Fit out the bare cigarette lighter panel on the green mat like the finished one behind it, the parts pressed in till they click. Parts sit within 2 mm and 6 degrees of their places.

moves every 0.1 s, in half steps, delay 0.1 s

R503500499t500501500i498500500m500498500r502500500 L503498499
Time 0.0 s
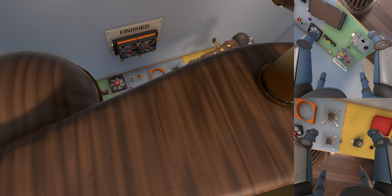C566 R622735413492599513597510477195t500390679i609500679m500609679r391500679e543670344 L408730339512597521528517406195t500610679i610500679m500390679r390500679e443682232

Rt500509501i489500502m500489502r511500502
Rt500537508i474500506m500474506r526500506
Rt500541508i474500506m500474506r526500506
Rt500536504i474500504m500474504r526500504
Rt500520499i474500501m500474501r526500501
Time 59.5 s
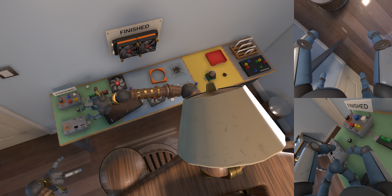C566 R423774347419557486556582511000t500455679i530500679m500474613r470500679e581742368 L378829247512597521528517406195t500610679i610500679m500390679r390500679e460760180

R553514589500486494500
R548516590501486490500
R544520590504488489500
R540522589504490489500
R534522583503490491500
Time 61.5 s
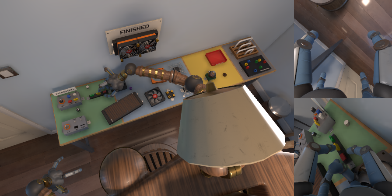C566 R440792389433569475565572525000t500455679i530500679m500474613r470500679e587731376 L378829247512597521528517406195t500610679i610500679m500390679r390500679e460761180

Ri489500500r511500500
hold
Ri489500500r511500500
Ri492500500r509500500
Rr506500500
hold
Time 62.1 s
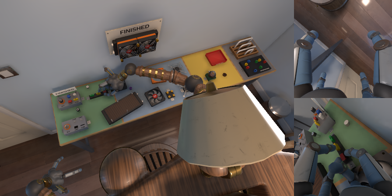C566 R440792389433569475565572525000t500455679i518500679m500474613r482500679e587731376 L378829247512597521528517406195t500610679i610500679m500390679r390500679e460761180

Ri498500499r502500499
Ri496500498r504500498
Ri495500497r505500497
Ri494500497r506500496
Ri494501497r508500495
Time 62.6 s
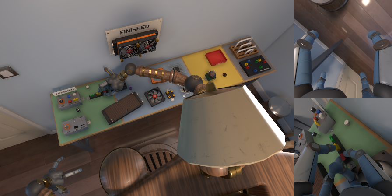C566 R440792389433569475565572525000t500455679i516500679m500474613r484500680e587731376 L378829247512597521528517406195t500610679i610500679m500390679r390500679e460761180

Ri494501497r509500494
R503494499i493501497r510500494
R504480495
R504464487
R501458460
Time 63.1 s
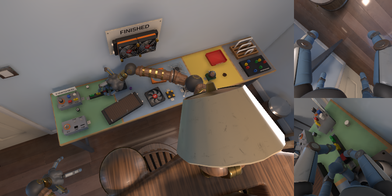C566 R440790388433569475565572525000t500455679i515501679m500474613r485500678e587730376 L378829247512597521528517406195t500610679i610500679m500390679r390500679e460761180

R493456432
R479458417500498500500
R471462410e475490500
R463466408e466492495
R459468408
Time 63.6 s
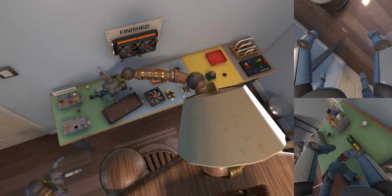C566 R435779371433570475565572526000t500455679i516501680m500474613r486500678e587726378 L378829247512597521528517406195t500610679i610500679m500390679r390500679e460760180

R454472409
R452476408501498503500
R450478410
R447484413
R442490415
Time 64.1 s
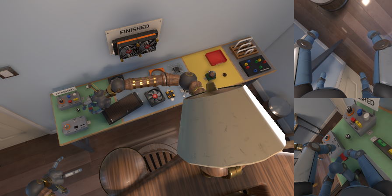C566 R422772346433569475564572527000t500455679i516501680m500474613r486500678e573722376 L378829247512597521528517406195t500610679i610500679m500390679r390500679e460760180

R441496417
R444502427
R449510439
R461520453501498503500
R472526470
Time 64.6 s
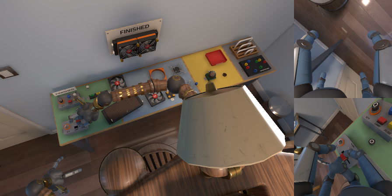C566 R405773325433570474564572526000t500455679i516501680m500474613r486500678e554721368 L378829247512597521528517406195t500610679i610500679m500390679r390500679e460760180

R486524485
R496520492500502500500
R501510498
hold
R503498499
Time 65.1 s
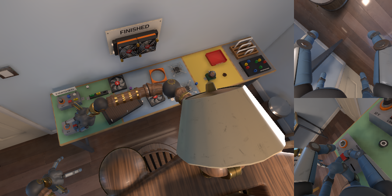C566 R401779320433570474564572527000t500455679i516501680m500474613r486500678e549723363 L378829247512597521528517406195t500610679i610500679m500390679r390500679e460760180

hold
hold
R503498497502500501500
R503498497503502503500
R503498497
R503498497504502501500
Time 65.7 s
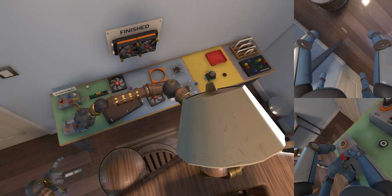C566 R401779320432569476563572527000t500455679i516501680m500474613r486500678e550724364 L378829247512597521528517406195t500610679i610500679m500390679r390500679e460760180

R503498497504504501500
R503500497
R503502499504502501500
R503502499503502503500
R503504497
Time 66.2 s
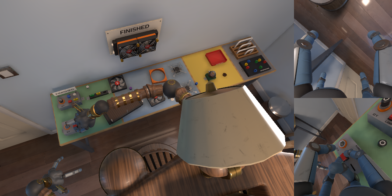C566 R401780320430569480563572528000t500455679i516501680m500474613r486500678e550724363 L378829247512597521528517406195t500610679i610500679m500390679r390500679e460760180

R503508499
R503512499
R503512497
R503508499
hold
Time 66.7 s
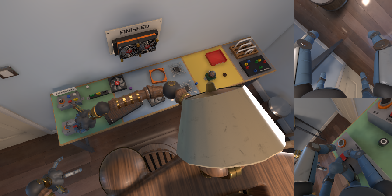C566 R401783320430568480563573528000t500455679i516501680m500474613r486500678e551726363 L378829247512597521528517406195t500610679i610500679m500390679r390500679e460760180

hold
hold
Ri504500500r491500500
Ri507500500r489500500
Ri509500500r489500500
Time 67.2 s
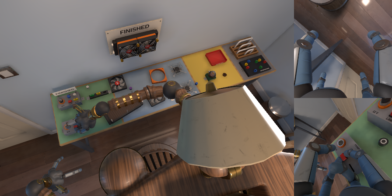C566 R401783320430568480563573528000t500455679i517501679m500474613r483500677e551726363 L378829247512597521528517406195t500610679i610500679m500390679r390500679e460760180

Ri504500500r495500501
Ri499499500r502500501
Rr505500501
hold
hold
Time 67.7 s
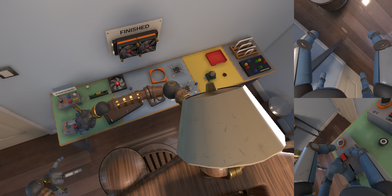C566 R401783320430568480563573528000t500455679i521500679m500474613r478500679e551726363 L378829247512597521528517406195t500610679i610500679m500390679r390500679e460760180

hold
R508480503
R516466509499500502500
R537468533497500508500
R556480554494500513500
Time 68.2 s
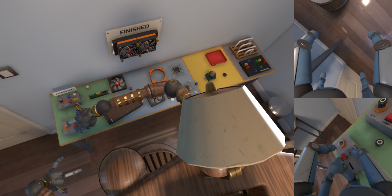C566 R403778322429567480562574528000t500455679i520500679m500474613r480500678e552725364 L378829247512597521528517406195t500610679i610500679m500390679r390500679e460760180

R562492575491500516500
R558502585491498516500
R551508588492498512500
R546510591492498510500
R541512593494498506500
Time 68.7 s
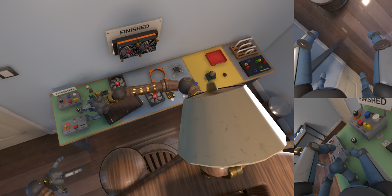C566 R418777344421556475552583522000t500455679i520500679m500474613r480500678e575731372 L378829247512597521528517406195t500610679i610500679m500390679r390500679e460760180

R538512595496498501500
R536512594499498497500
R534512594500498494500
R529512585501498492500
R524512575501498490500
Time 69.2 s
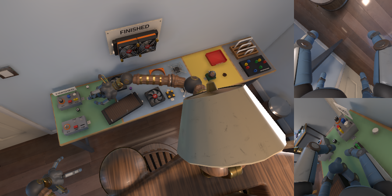C566 R428781371422556472552583521000t500455679i520500679m500474613r480500678e585732375 L378829247512597521528517406195t500610679i610500679m500390679r390500679e460760180

R518512561501500492500
R512512548502500494500
R506512532504500495500
R503512518
R502506507
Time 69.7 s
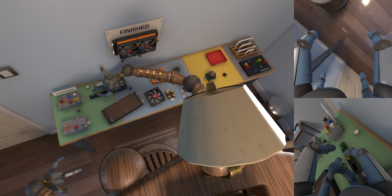C566 R431786384426561472557579522000t500455679i520500679m500474613r480500678e583730375 L378829247512597521528517406195t500610679i610500679m500390679r390500679e460760180

hold
hold
R499510497
R495520496501502498500
R495518496
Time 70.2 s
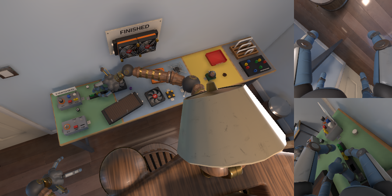C566 R430788385426562472557579522000t500455679i520500679m500474613r480500678e582730375 L378829247512597521528517406195t500610679i610500679m500390679r390500679e460760180

R497512497
R499506496
hold
hold
hold
Ri486500496r512500498
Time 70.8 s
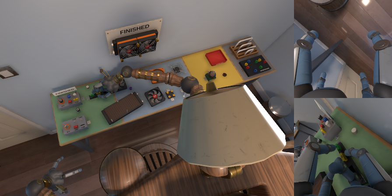C566 R429791385426562473558578522000t500455679i520500679m500474613r480500678e580731374 L378829247512597521528517406195t500610679i610500679m500390679r390500679e460760180

hold
Ri486500496r513500497
Ri488500495r514500494
Ri483500492r518501491
Ri481500489
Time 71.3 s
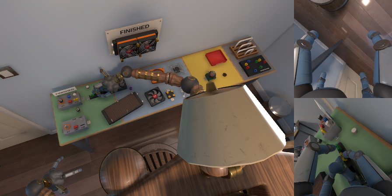C566 R429791385426562473558578522000t500455679i511500678m500474613r487500679e580731374 L378829247512597521528517406195t500610679i610500679m500390679r390500679e460760180

Ri478500486
Ri478501485
hold
hold
R504482495
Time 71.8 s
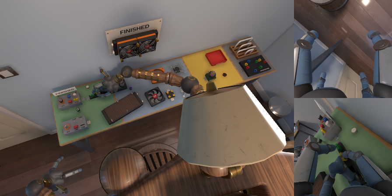C566 R429791385426562473558578522000t500455679i510500678m500474613r487500680e580731374 L378829247512597521528517406195t500610679i610500679m500390679r390500679e460760180

R506466489
R507458466
R505458441
R496458423498498499500
R485460413
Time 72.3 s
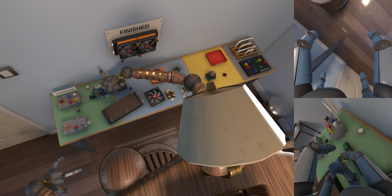C566 R430783378426562473558578522000t500455679i510501678m500474613r487501680e584727377 L378829247512597521528517406195t500610679i610500679m500390679r390500679e460760180

R476466408500496500500
R473468409e472490497
R471472408499498502500e466492495
R469478408497498501500e460490493
R469484410e453492489
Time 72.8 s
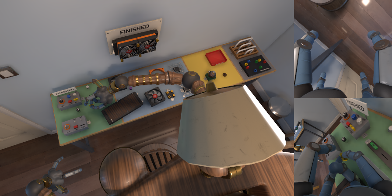C566 R423774353427562471558578523000t500455679i510501678m500474613r487501680e579722378 L378829247512597521528517406195t500610679i610500679m500390679r390500679e460760180

R467488413500498500500e451496484
R469496420
R472504432499498502500
R480512447
R485518461
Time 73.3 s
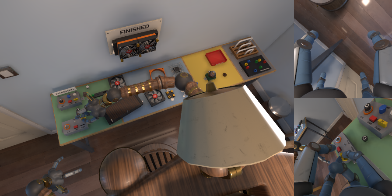C566 R414773330428562470558578523000t500455679i510501678m500474613r487501680e567722374 L378829247512597521528517406195t500610679i610500679m500390679r390500679e460760180

R493518477
R500516487
R501508496
R503502499
R503498499
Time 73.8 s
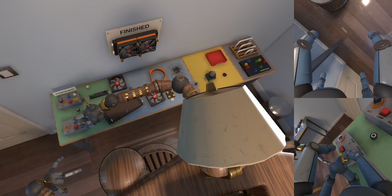C566 R411777325427562469557579523000t500455679i510501678m500474613r487501680e564725371 L378829247512597521528517406195t500610679i610500679m500390679r390500679e460760180

hold
hold
hold
R501498498498498499500
R501500498496498499500
R501500498494498498500
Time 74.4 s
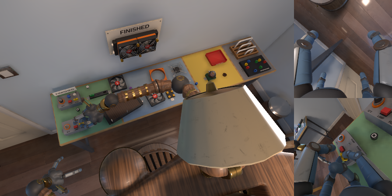C566 R411777325428561468557579523000t500455679i510501678m500474613r487501680e563725371 L378829247512597521528517406195t500610679i610500679m500390679r390500679e460760180

R501500498494498498500
R503498499496498499500
R503498499496498499500
R503500499496498499500
R501500498496496499500
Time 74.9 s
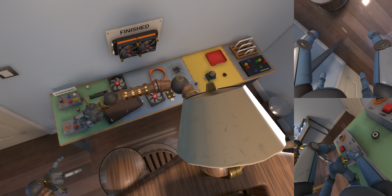C566 R411778325430561464558579520000t500455679i510501678m500474613r487501680e563725370 L378829247512597521528517406195t500610679i610500679m500390679r390500679e460760180

R501500498496498499500
R503502499
R504506499498498499500
R503510499
R503512499
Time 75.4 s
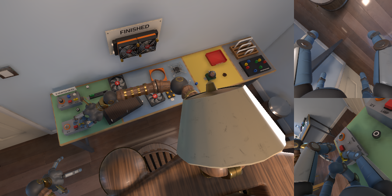C566 R411779325431561461559579519000t500455679i510501678m500474613r487501680e562726369 L378829247512597521528517406195t500610679i610500679m500390679r390500679e460760180

hold
R503504499
hold
hold
R503506499
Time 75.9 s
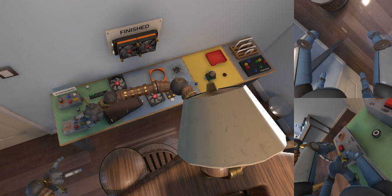C566 R411780324431561461559579519000t500455679i509499678m500474613r487499680e562727369 L378829247512597521528517406195t500610679i610500679m500390679r390500679e460760180

R503512499
R503516499
R503514497
R504510499
hold
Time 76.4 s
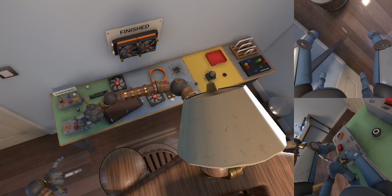C566 R411782324431561460558579519000t500455679i505495675m500474613r484500682e562728368 L378829247512597521528517406195t500610679i610500679m500390679r390500679e460760180

R503502499
R501496498
hold
R502498501
hold
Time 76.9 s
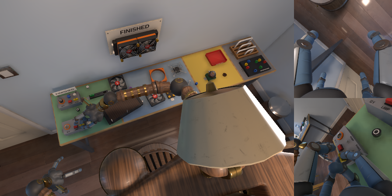C566 R411782324431561460559579519000t500455679i505497675m500474613r484501682e562728368 L378829247512597521528517406195t500610679i610500679m500390679r390500679e460760180

hold
Ri513500503r498498498
Ri511500502r489497501
Ri511500501r489496501
Ri512500503r494498499
